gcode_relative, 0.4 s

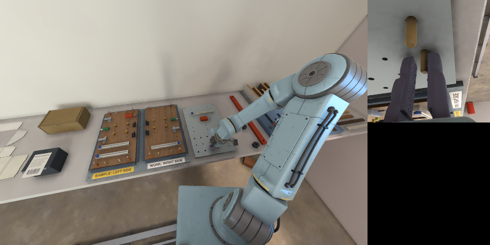R 376 34 20, -6 25 -97, -98 -21 0, 14. Base. Head 2 49. Camera 18 187 655, 65 2 -76, 3 -100 0

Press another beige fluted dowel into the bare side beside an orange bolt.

G91 G1 X0.0 Y0.0 Z0.0 A0.0 B0.0 C0.0 S0.0
